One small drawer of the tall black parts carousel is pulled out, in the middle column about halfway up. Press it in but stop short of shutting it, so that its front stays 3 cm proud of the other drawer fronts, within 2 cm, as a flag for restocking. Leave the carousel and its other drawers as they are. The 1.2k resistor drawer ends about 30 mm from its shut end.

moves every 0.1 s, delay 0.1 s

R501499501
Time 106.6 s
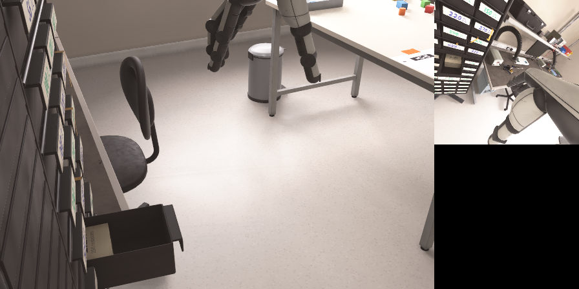C531 R516569424500600501407499537136t521485675i530648677m506649678r482650673l460647646e652504433

Rt510505502i500505498m500501500
Rt552537501i502521490m500513498r500506498l500501499
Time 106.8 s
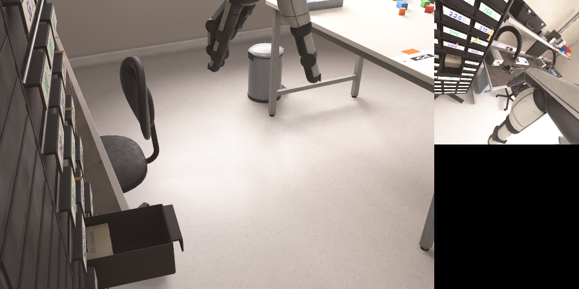C531 R516569424500600501407500537136t522485675i530649677m506649678r482650673l460647646e652504433

Rt581580481i505540476m500532493r498517494l496506496
Rt568614452i507547466m500548483r495541479l491514490
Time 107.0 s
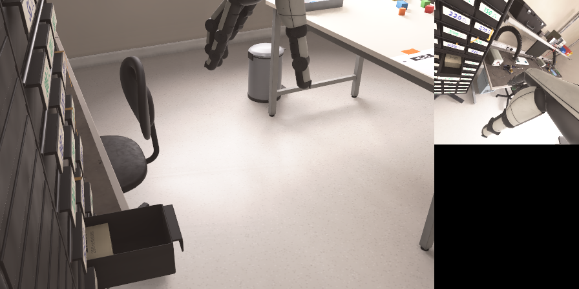C531 R516569424500600501407500537131t559507678i531660672m506658677r482654671l460646646e652504433

Rt510618434i506533473m501549472r494540477l485526478
Rt472583451m501526482r495532476l487523479
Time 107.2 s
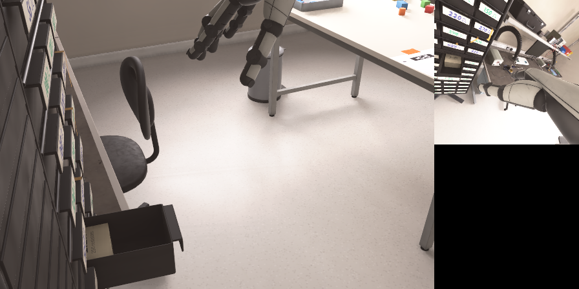C531 R516569424500600501407500537084t613586642i536690652m505694665r479683659l454654642e652504433

Rt475537478i501507492m500514487r498513488l492513487
Rt488508497i499503497m500503497l497505494
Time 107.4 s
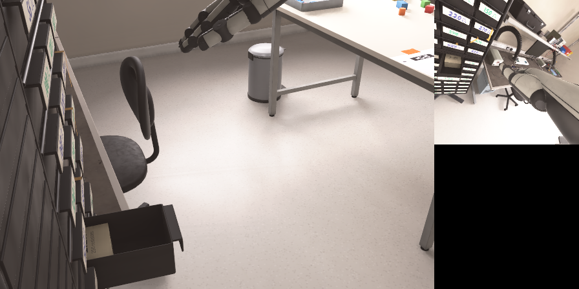C531 R516569424500600501407500537041t589641608i537696647m506711651r475701644l446669628e652504433

Rt498487510i490472521m499473518r500487511l499500499
Rt490468517i487422536m499396525r503427530l503466520
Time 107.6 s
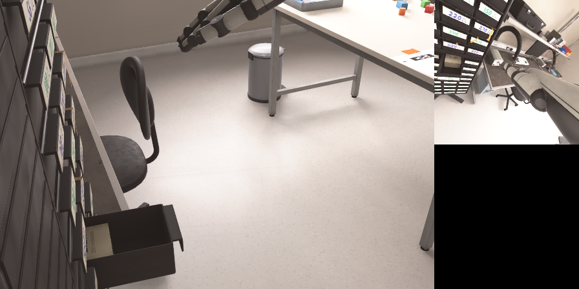C531 R516569424500600501407500537040t583643609i536695647m506713650r475702642l444670626e652504433

Rt475450514i490388527m502359476r508371498l515410511
Rt458441499i497411505m504394434r510381440l522393467
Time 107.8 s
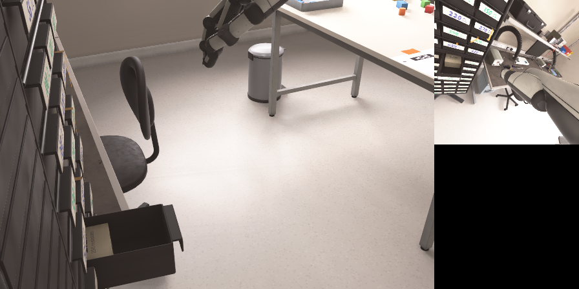C531 R516569424500600501407500537000t575621624i524636680m505635677r477650670l447646644e652504433

Rt461452489m504459439r507438430l516431438
Rt476474490m501494474r502487460
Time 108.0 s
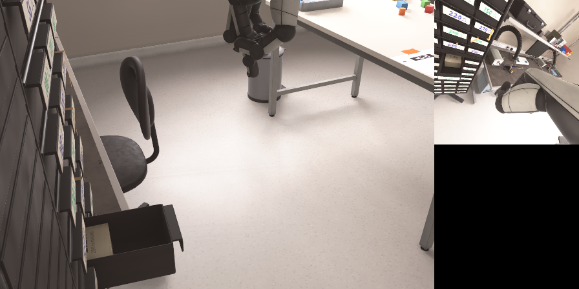C531 R516569424500600501407500537000t548583622i523576679m508564620r485560619l461560618e651504433

Rt489493493i501496499m500499493l503499482
Rt496498497r500501493l501500495
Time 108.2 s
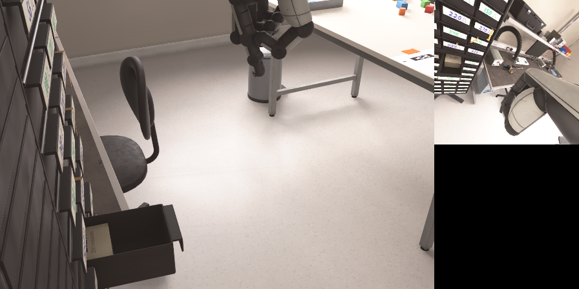C531 R516569424500600501407500537000t533565617i524572678m509562607r486556599l468555588e652504433

R499503498499498502500t498498498r500501495
R495508494499496504500
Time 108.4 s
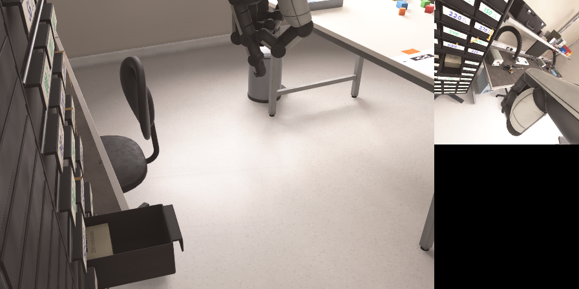C531 R516569423499600500407499536000t532564616i525569677m509562606r486557595l468555586e652504433

R492514490498493506500
R489520486497490509500t499499499
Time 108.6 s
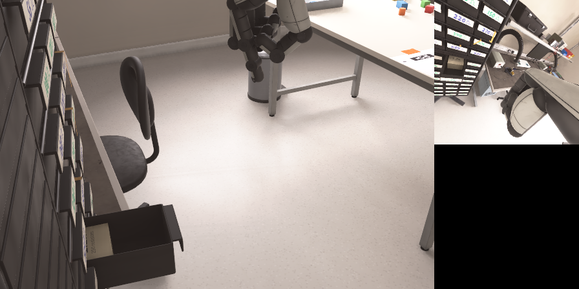C531 R514571421496600500406497533000t531563614i525568677m509562606r486557594l468555585e652504433

R488523484497488511500
R487524482497487513500
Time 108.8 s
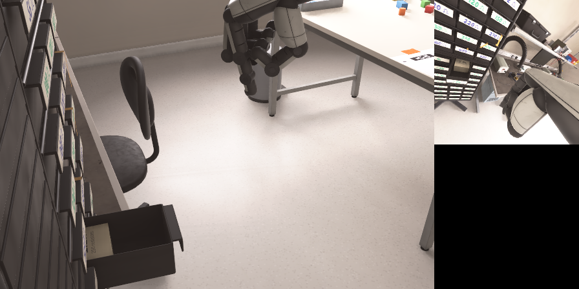C531 R511576418490599497404491525000t530563614i525568677m509562606r486557594l468555585e653504433

R488525481497488514500
R489526479496488514500
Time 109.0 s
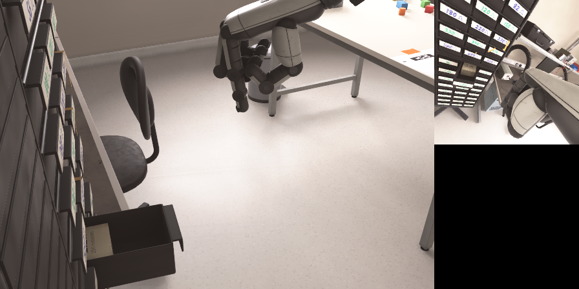C531 R507581413482598494403483515000t530563614i525568677m509562606r486557594l468555585e653504433

R489525478497488514500
R490525478497488515500
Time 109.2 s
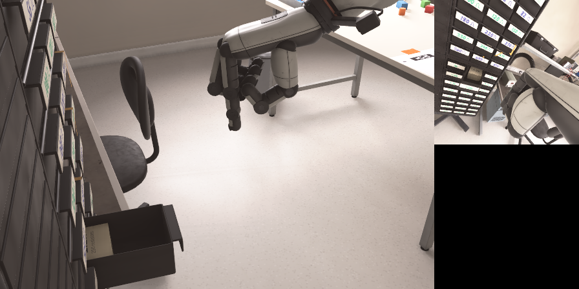C531 R504587408473596490404474507000t530563614i525568677m509562606r486557594l468555585e652504433

R491525477497489515500
R491525478497489515500
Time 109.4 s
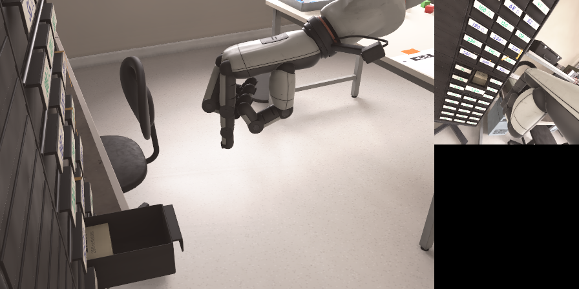C531 R502592403465592486407464498000t530562614i525568677m509562606r486557594l468555585e650504433

R492525477498490516500
R493525475498490516500
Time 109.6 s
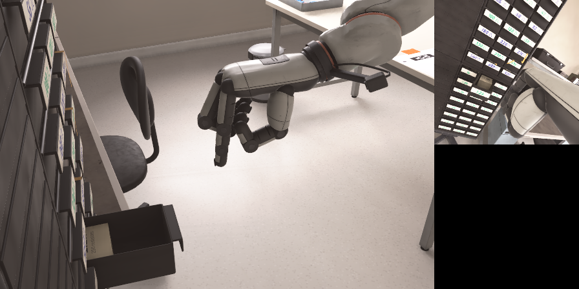C531 R499598398456588482411454492000t530562614i525568677m509562606r486557594l468555585e645504432

R493523476498491516500
R493521476499492516500
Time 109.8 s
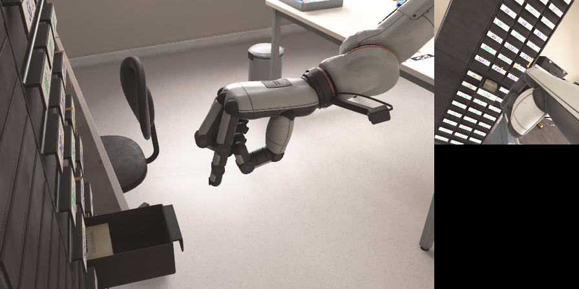C531 R497603392448582478418444486000t530562614i525568677m509562606r486557594l468555585e638505431

R494519478499492516500
R494517479499493515500
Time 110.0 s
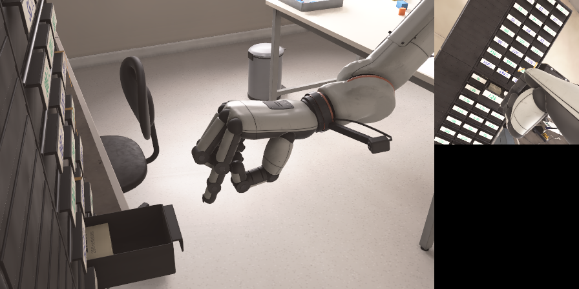C531 R495607386440576474426435481000t530562614i525568677m509562606r486557594l468555585e630506429

R495513484499495512500
R497509488499496510500
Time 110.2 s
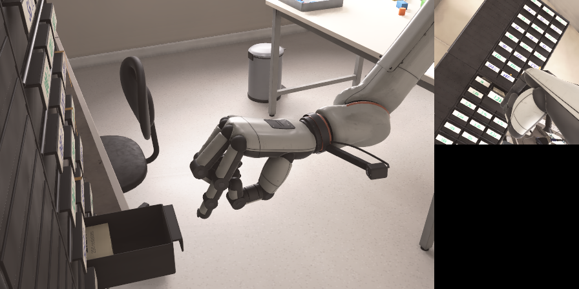C531 R493610382434569471434428478000t530562614i525568677m509562606r486557594l468555585e621509427

R499505493499497506500
hold
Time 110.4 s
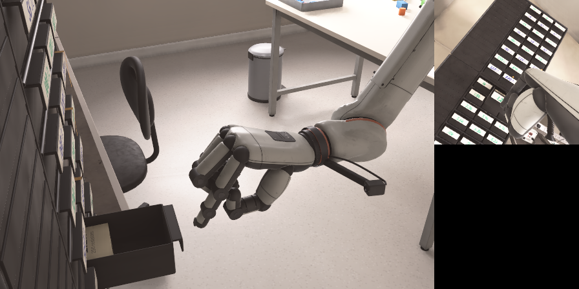C531 R492612380430565469439424477000t530562614i525568677m509562606r486557594l468555585e615511426

hold
hold
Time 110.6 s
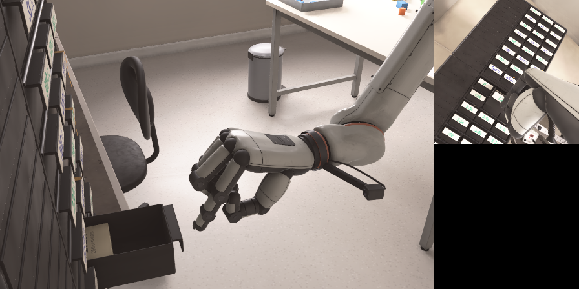C531 R492612379430564468440423477000t530562614i525568677m509562606r486557594l468555585e613512425

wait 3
R501498501
hold
R502498501
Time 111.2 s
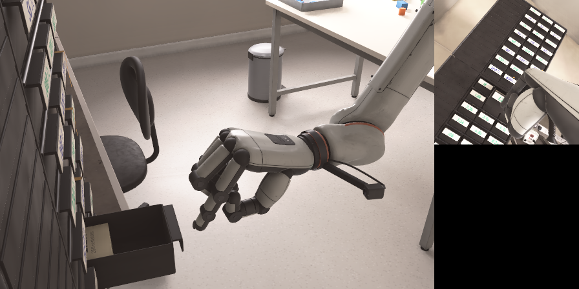C531 R492612379430564468440423477000t530562614i525568677m509562606r486557594l468555585e613512425

hold
hold
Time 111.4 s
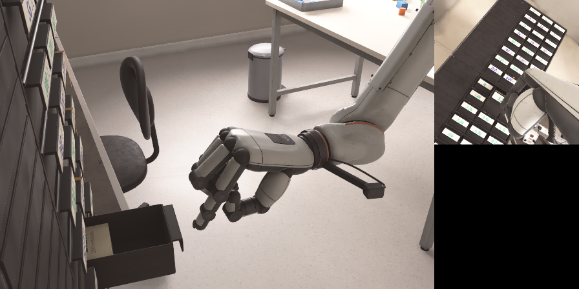C531 R492612379430564468440423477000t530562614i525568677m509562606r486557594l468555585e614512425

R495499498
R489498495
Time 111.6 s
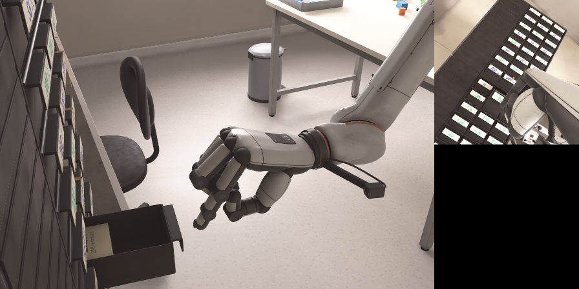C531 R492612379430564468440423477000t530562614i525568677m509562606r486557594l468555585e614512425

R485498495
R485498496
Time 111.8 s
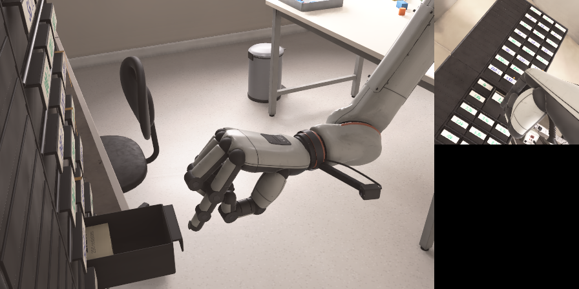C531 R490611378430564468440423477000t530562614i525568677m509562606r486557594l468555585e612512425

R484498496
R482498495500500501500
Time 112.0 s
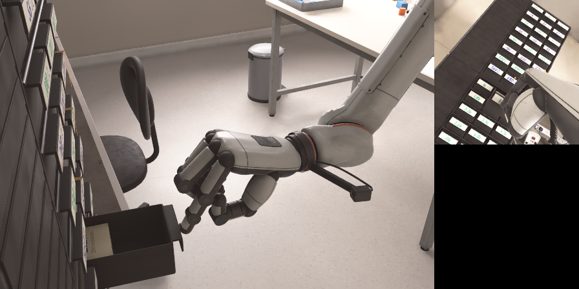C531 R486611377430564468440423477000t530562614i525567677m509562606r486557594l468555585e610513424

R478499494i499501500
R475499494
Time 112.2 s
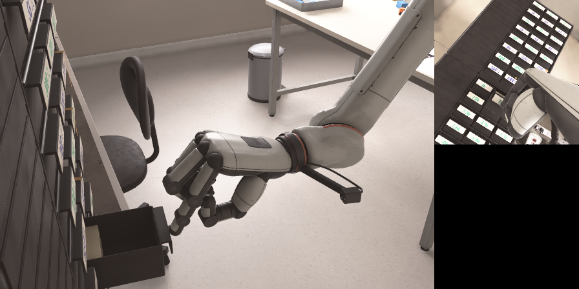C531 R482611376430564468440423477000t530562614i525567677m509562606r486557594l468555585e608515424

R475498495i500501500
R477498495i500499500
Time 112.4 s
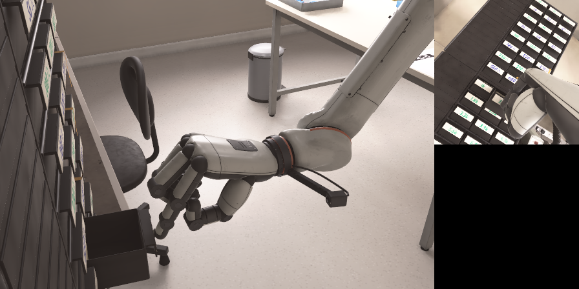C531 R476611374430564468440423477000t530562614i525567676m509562606r486557594l468555585e604517423

R481498496i500500501
R485498496i500499500
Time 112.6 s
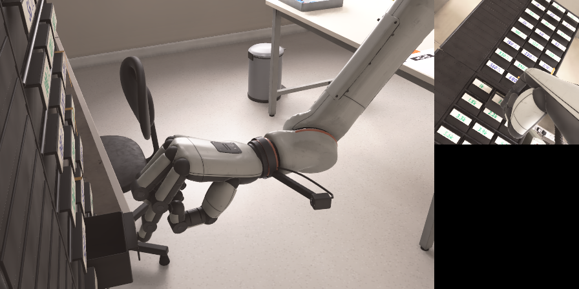C531 R471611373430564468440423477000t530562614i525567676m509562606r486557594l468555585e601519422

R491499498i499503501
R495498499
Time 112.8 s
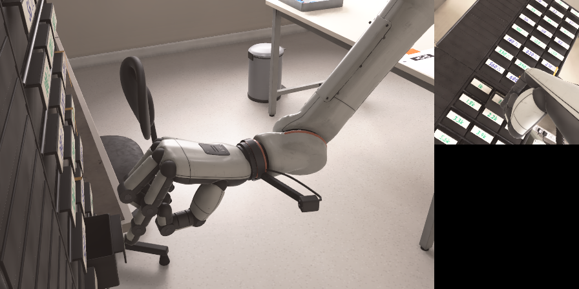C531 R467611371430564468440423477000t530562614i525566676m509562606r486557594l468555585e599520421

R498498500
Ri499502501
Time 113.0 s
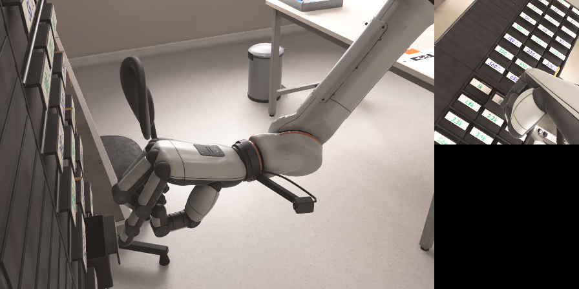C531 R465611371430564468440423477000t530562614i524568677m509562606r486557594l468555585e598521421

hold
hold
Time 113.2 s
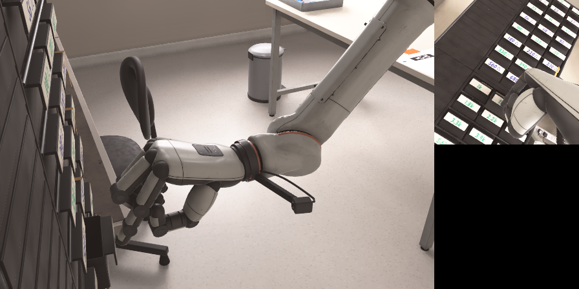C531 R465611371430564468440423477000t530562614i524568677m509562606r486557594l468555585e598521421

R510499503i500501500
R520499506i500501500
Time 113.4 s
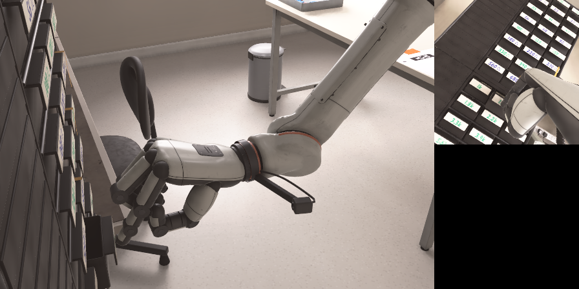C531 R465611371430564468440423477000t530562614i524568677m509562606r486557594l468555585e598521421

R531498508i500501500
R537499510
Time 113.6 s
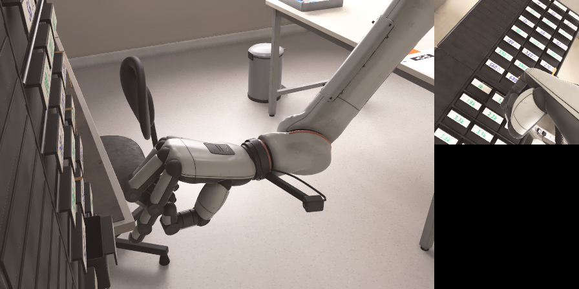C531 R471611373430564468441423477000t530562614i525566676m509562606r486557594l468555585e600519422

R540499511
R537499510i499502501
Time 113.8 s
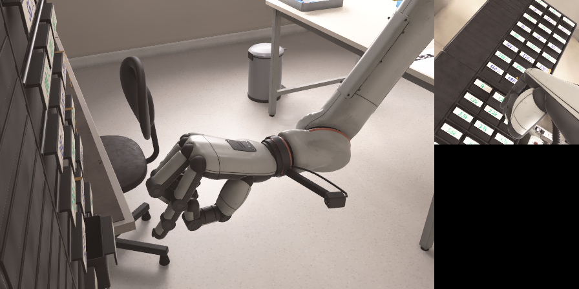C531 R479611375429563468441423477000t530562614i525565676m509562606r486557594l468555585e605516423

R529499508
R521499505i500503501
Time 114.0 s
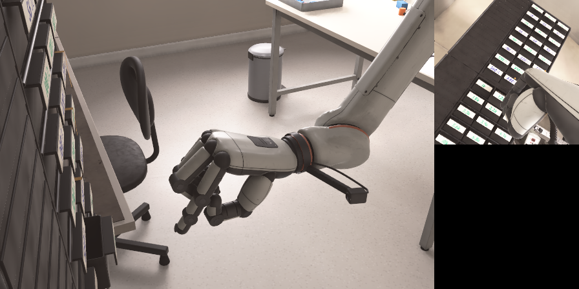C531 R487611377429563468441423477000t530562614i525566676m509562606r486557594l468555585e609514424

R511500503
hold
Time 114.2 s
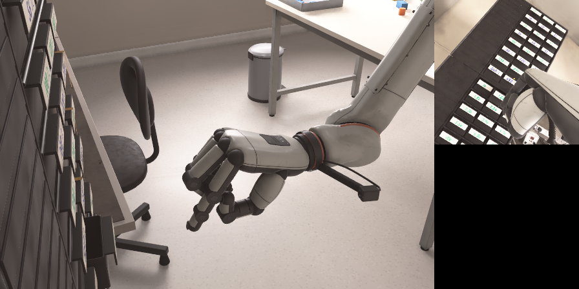C531 R490611378429563468441423477000t530562614i525568677m509562606r486557594l468555585e612512425

hold
hold
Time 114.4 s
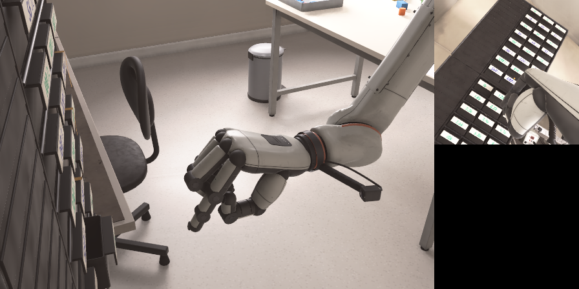C531 R490611378430564468441423477000t530562614i525568677m509562606r486557594l468555585e612512425

hold
hold
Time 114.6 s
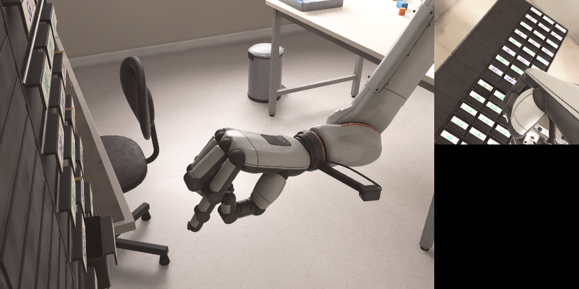C531 R490611378430564468441423477000t530562614i525568677m509562606r486557594l468555585e612512425

hold
hold
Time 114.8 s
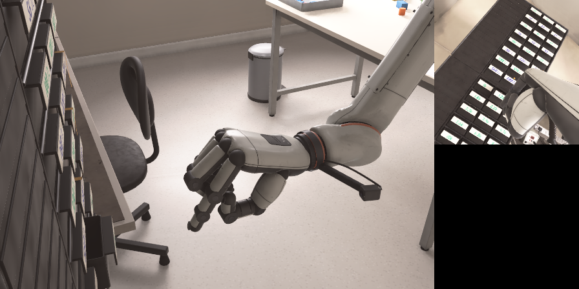C531 R490611378430564468441423477000t530562614i525568677m509562606r486557594l468555585e613512425

hold
hold
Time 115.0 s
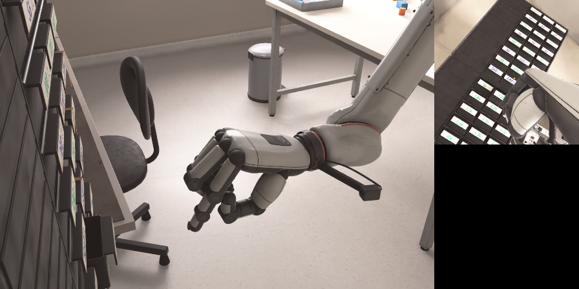C531 R490611378430564468441423477000t530562614i525568677m509562606r486557594l468555585e613512425

hold
hold
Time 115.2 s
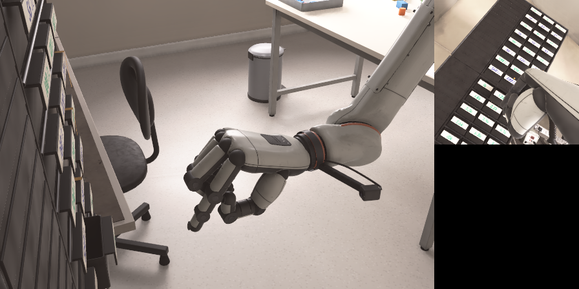C531 R490611378430564468441423477000t530562614i525568677m509562606r486557594l468555585e613512425

done
